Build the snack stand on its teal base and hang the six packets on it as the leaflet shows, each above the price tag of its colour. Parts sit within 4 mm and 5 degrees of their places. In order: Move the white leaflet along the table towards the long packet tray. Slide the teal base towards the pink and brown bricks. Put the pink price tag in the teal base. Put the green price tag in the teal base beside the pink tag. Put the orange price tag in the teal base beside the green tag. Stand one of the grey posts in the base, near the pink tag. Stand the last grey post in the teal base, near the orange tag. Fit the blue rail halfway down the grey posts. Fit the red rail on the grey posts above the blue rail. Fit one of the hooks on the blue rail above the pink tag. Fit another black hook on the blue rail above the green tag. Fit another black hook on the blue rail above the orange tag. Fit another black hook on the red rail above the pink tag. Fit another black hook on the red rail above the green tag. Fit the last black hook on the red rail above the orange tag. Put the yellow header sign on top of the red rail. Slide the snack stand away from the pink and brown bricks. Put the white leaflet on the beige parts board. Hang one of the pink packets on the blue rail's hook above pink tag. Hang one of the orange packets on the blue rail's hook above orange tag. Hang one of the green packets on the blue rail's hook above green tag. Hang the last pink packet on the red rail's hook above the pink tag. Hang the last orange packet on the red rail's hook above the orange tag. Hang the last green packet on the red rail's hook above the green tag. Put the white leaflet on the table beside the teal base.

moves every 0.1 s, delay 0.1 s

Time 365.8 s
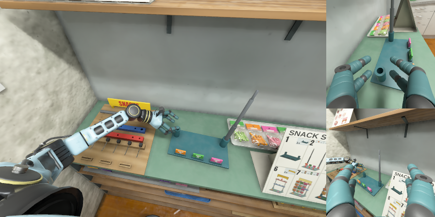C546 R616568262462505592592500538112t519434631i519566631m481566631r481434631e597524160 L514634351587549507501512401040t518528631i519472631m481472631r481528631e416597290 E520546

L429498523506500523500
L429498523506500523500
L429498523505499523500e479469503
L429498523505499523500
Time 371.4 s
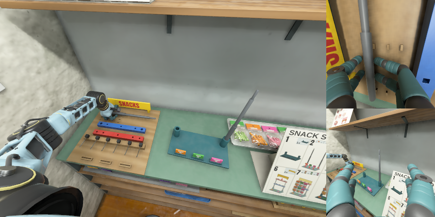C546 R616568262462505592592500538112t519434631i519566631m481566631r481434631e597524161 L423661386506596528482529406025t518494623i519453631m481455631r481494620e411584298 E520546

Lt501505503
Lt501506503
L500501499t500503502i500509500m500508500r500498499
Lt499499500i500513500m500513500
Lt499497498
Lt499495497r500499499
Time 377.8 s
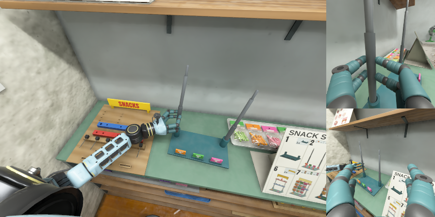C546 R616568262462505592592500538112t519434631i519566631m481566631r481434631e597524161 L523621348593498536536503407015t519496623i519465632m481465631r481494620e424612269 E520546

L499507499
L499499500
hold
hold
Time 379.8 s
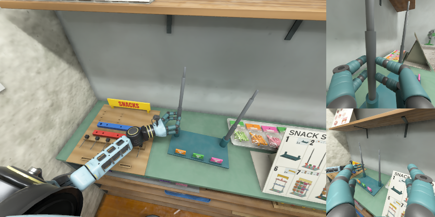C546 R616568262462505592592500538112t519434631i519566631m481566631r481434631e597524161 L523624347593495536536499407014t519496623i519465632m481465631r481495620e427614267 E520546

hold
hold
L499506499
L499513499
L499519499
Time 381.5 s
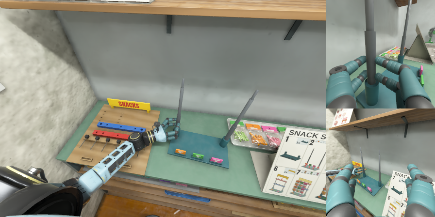C546 R616568262462505592592500538112t519434631i519566631m481566631r481434631e597524161 L523636348593497536536497407016t519496623i519463630m481465631r481494620e433616266 E520546

Lt500512506i500484499m500484499
Lt500504503i500492501m500485499r500498500
Lt500498499i500497501m500494500r500497499
Lt500494497i500499502m500500501r500496499
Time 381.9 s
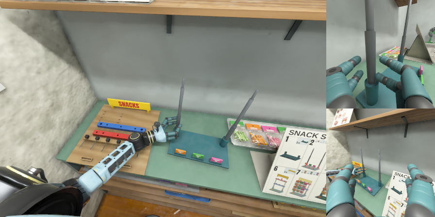C546 R616568262462505592592500538112t519434631i519566631m481566631r481434631e597524161 L523637348593497536536497407039t519505629i519450629m481450630r481495621e433616266 E520546

Lr500496498
Lr500496497
Lm500502500r500496496
hold
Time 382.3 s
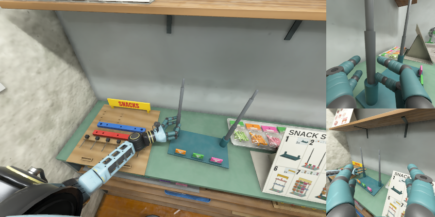C546 R616568262462505592592500538112t519434631i519566631m481566631r481434631e597524161 L523637348593497536536497407035t519500626i519449631m481449631r481494621e433616266 E520546

Lr500497496
Lr500498496
Lr500498497
Lr500498498
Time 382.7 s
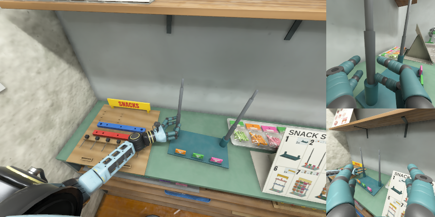C546 R616568262462505592592500538112t519434631i519566631m481566631r481434631e597524161 L523637348593497536536497407035t519500626i519449631m481451631r481494619e433616266 E520546

L497500500r500498500
L492500497r500498502
L484500495
L473497491r500498502
L461494489t500498499r500501501e470491486
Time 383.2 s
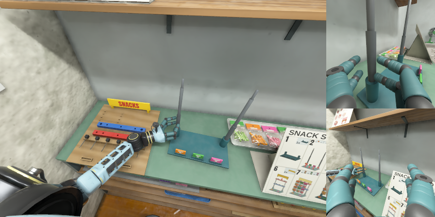C546 R616568262462505592592500538112t519434631i519566631m481566631r481434631e597524161 L521637347593497536536497407035t519500626i519449631m481451631r481493620e431616265 E520546

L448488489500502506500t500497499m500499500r500501500e452481489
L439482492500504513500t500496498r500502499e437467497
L441478498499506521500t500497499e429451514
L447478505498508527500e432435530
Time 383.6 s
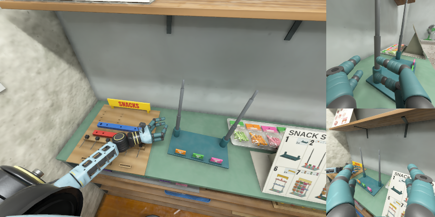C546 R616568262462505592592500538112t519434631i519566631m481566631r481434631e597524161 L504633344594504535535499406032t519497625i519449631m481451631r481493621e415610261 E520546

L453483510497509531500e444427540
L455491512497510533500
L456498512497510534500
L455504512497509534500
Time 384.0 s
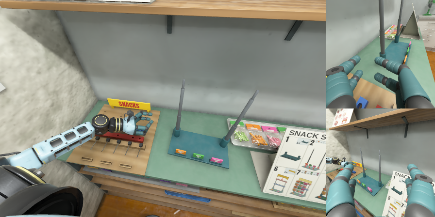C546 R616568262462505592592500538112t519434631i519566631m481566631r481434631e598524161 L486628346589539524524507403030t519495624i519449631m481450631r481494620e394586272 E520546

L454508512497509534500
L454510512498509534500
L454511512498509534500
L455512513497508535500
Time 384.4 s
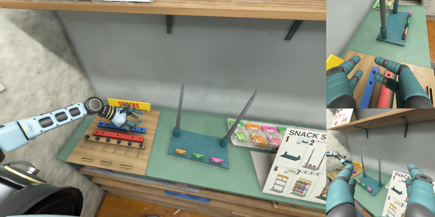C546 R616568262462505592592500538112t519434631i519566631m481566631r481434631e597524161 L470631349568572513508510401030t519495624i519449631m481450631r481494620e391571281 E520546

L456513512497508535500
L457513512497508535500
L458515511498509534500
L462517510498508532500
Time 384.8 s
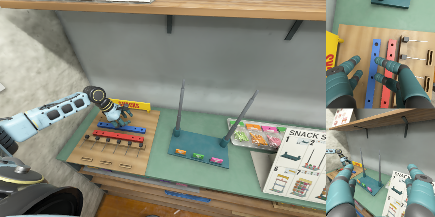C546 R616568262462505592592500538112t519434631i519566631m481566631r481434631e597524160 L453637354533594504494506400030t519495624i519449631m481450631r481494620e395573287 E520546

L472522507498506524500
L484525504499504515500
L494519501
hold
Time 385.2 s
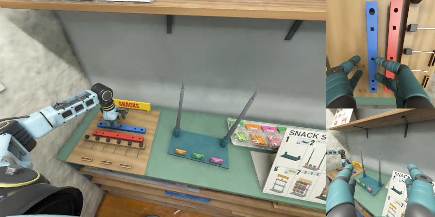C546 R616568262462505592592500538112t519434631i519566631m481566631r481434631e597524160 L441644357503600500486500401030t519495624i519449631m481450631r481494620e401578291 E520546

hold
hold
L500500499
hold
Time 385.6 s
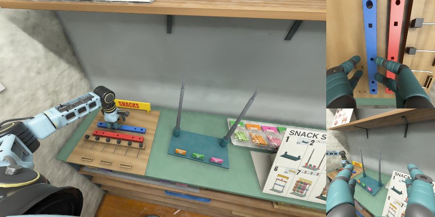C546 R616568262462505592592500538112t519434631i519566631m481566631r481434631e597524160 L440647357501600500485500401030t519495624i519449631m481450631r481494620e401579292 E520546

hold
hold
hold
L500500498
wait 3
Lt500502501i500495500m500495500r500503503
hold
Lm500495500
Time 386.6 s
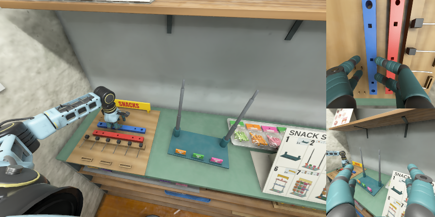C546 R616568262462505592592500538112t519434631i519566631m481566631r481434631e597524160 L440647357501600500485500401031t519496624i519448631m481450631r481494620e401579292 E520546

hold
hold
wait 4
L500509499
L500519499500500501500
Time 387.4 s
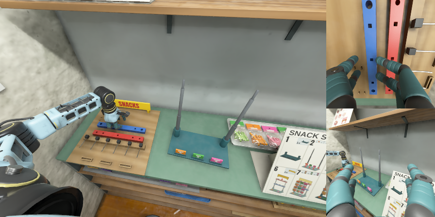C546 R616568262462505592592500538112t519434631i519566631m481566631r481434631e597524160 L440647357501600500485500401037t519497625i519444631m481445631r481497623e401579292 E520546

L500523499
L500519500
L500514500500500500500
L500509500
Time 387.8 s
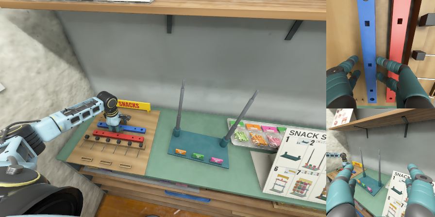C546 R616568262462505592592500538112t519434631i519566631m481566631r481434631e597524160 L441655357500600500485500401037t519497625i519444631m481445631r481497623e403582292 E520546

L501505503502500500500
L501503505503500499500
L501502505505500499500t499500501
L500502503506501499500
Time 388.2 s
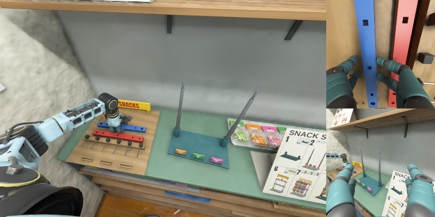C546 R616568262462505592592500538112t519434631i519566631m481566631r481434631e597524161 L441657358500600502485502401037t519497625i519444631m481445631r481497623e405583292 E520546

L500502502506501499500
L500502501506501499500r500499500
L500502501506500499500
L499502501506500499500
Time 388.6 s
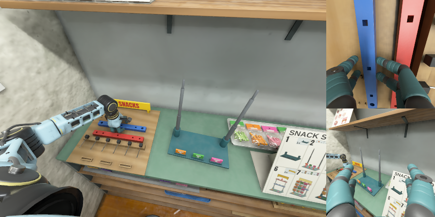C546 R616568262462505592592500538112t519434631i519566631m481566631r481434631e597524161 L441658359501600509484509402037t518497626i519444631m481445631r481497623e403583291 E520546

L500502501506500499500
L500502500505501499500
L500501500504501499500
Lr500501500
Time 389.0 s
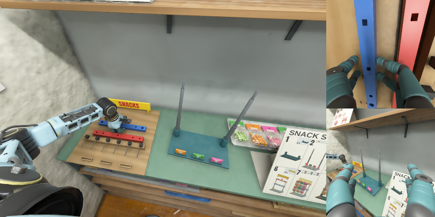C546 R616568262462505592592500538112t519434631i519566631m481566631r481434631e597524161 L441659360502599516483516403037t518497626i519444631m481445631r481496623e401582289 E520546

hold
hold
Lt500499498i500508500m500508500r500498498
Lt500499499i500516502m500516502
Li500516502m500516502r500498499
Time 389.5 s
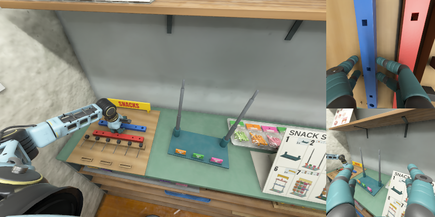C546 R616568262462505592592500538112t519434631i519566631m481566631r481434631e597524161 L441659360503598517483518403036t518497626i519445631m481446631r481497623e401582289 E520546

Li500514500m500514500
Li500512500m500513500
Lt501499499i500514499m500515499r500498498
Lt501497498i500517499m500517499r500496497
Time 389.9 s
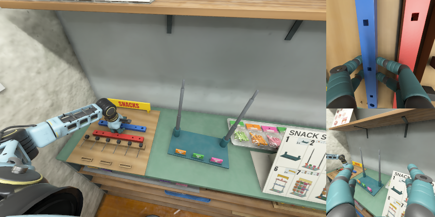C546 R616568262462505592592500538112t519434631i519566631m481566631r481434631e597524161 L441659360503598517483518403024t518498626i519458632m481458632r481497623e401582289 E520546

Lt502495497r500494496
Lt501493496i500516499m500516499r500491494
Lt501491495i500516499m500516499r500489493
hold
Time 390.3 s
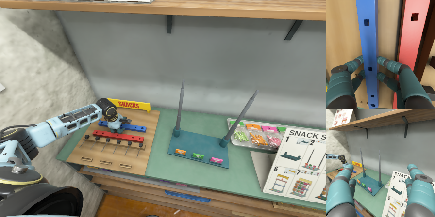C546 R616568262462505592592500538112t519434631i519566631m481566631r481434631e597524161 L441659360503598517483518403022t519498626i519460632m481460632r481498623e401582289 E520546

hold
L499494499
L499487499
L499481500
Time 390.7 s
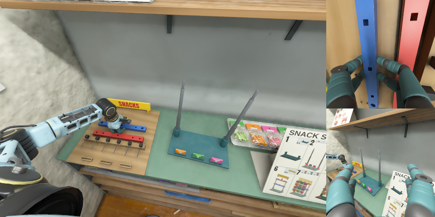C546 R616568262462505592592500538112t519434631i519566631m481566631r481434631e597524161 L441658360503598517483517403022t520497625i519459632m481460632r481497622e401582289 E520546

L501476499
L503466498
L509457496
L522452491
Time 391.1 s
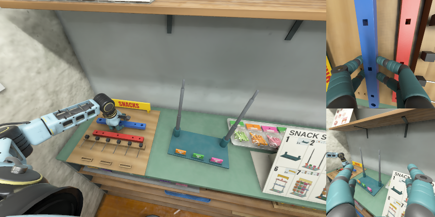C546 R616568262462505592592500538112t519434631i519566631m481566631r481434631e598524160 L442650360503598518483518403022t520497625i519459632m481460632r481497622e398578288 E520546

L535451487
L547453482499501500500
L552455481
L555456480499502500500e523508521
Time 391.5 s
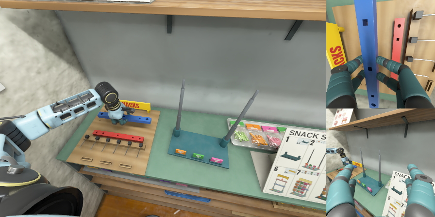C546 R616568262462505592592500538112t519434631i519566631m481566631r481434631e598524161 L453633356503598517483518403022t520497625i519459632m481460632r481497622e399575291 E520546

L555456480
L556456479500502500500
L556456479
L556456479500502499500e539493531
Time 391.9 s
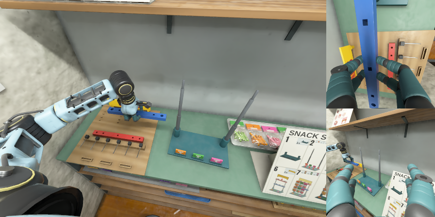C546 R616568262462505592592500538112t519434631i519566631m481566631r481434631e597524160 L472617349503598517481517403022t520497625i519459632m481460632r481497622e408579299 E520546

L555456479e538476534
L554456479e537462534
L554456479500501500500e539457531
L554456479499502500500e543451527
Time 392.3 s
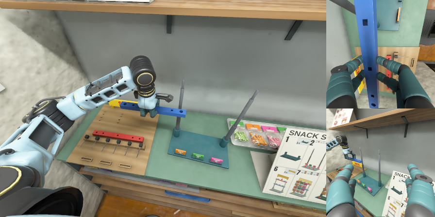C546 R616568262462505592592500538112t519434631i519566631m481566631r481434631e597524160 L493601342503598517480518404022t520497625i519459632m481460632r481497622e422573311 E520546

L554456479e544446521
Re501500501 L554456479500502499500e545442514
L554456479e547441507
L554456479500501499500e548445500
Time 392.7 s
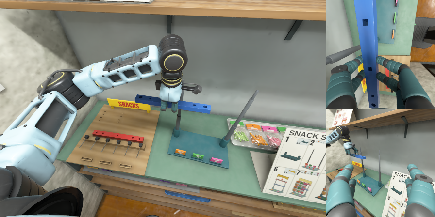C546 R616568262462505592592500538112t519434631i519566631m481566631r481434631e597524160 L513586335503599517477517404022t520497625i519459632m481460632r481497622e438554319 E520546

L554456480500501499500e551452494
L553457481e553461489
L551460484500502498500e552465484
L544469495e543470482
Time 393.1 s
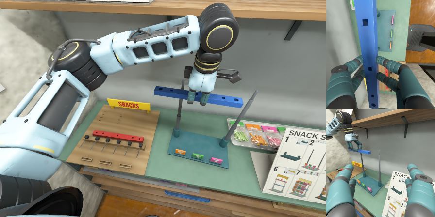C546 R616569262462505592592500538112t519434631i519566631m481566631r481434631e597524160 L532570328503599517476517404022t520497625i519459632m481460632r481497622e457536318 E520546

L534479509
L523489519
L515496523
L510499524
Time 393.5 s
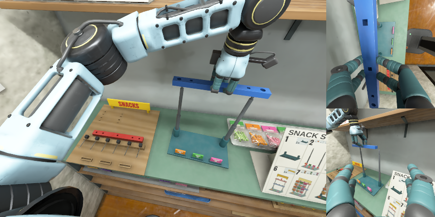C546 R616568262462505592592500538112t519434631i519566631m481566631r481434631e596524161 L546562330503599516475517405022t520497625i519459632m481460632r481497622e470528313 E520546

L508500521
L505500513
L502500506
hold
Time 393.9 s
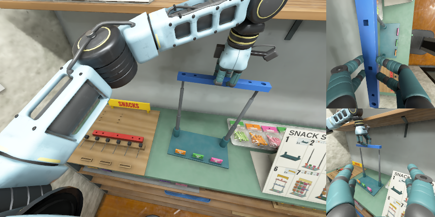C546 R616568261462505592592500538112t519434631i519566631m481566631r481434631e597524160 L550561337504599516475517405022t520497625i519459632m481460632r481497622e476528310 E520546

hold
hold
hold
hold
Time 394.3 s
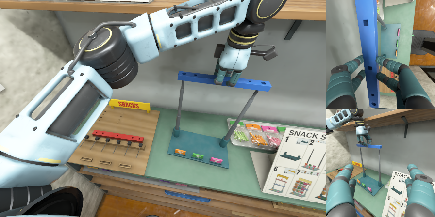C546 R616568262462505592592500538112t519434631i519566631m481566631r481434631e597524160 L550561337505598517475517405022t520497625i519459632m481460632r481497622e476529310 E520546

hold
hold
L497499499
hold
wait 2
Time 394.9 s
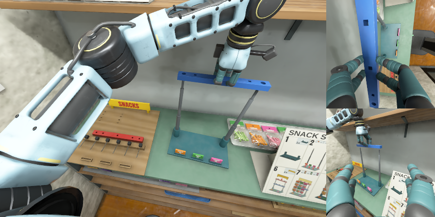C546 R616568262462505592592500538112t519434631i519566631m481566631r481434631e597524160 L550561337505598517475517405022t520497625i519459632m481460632r481497622e476529311 E520546

hold
L499502502501501501500
L499505505502502501500
hold
hold
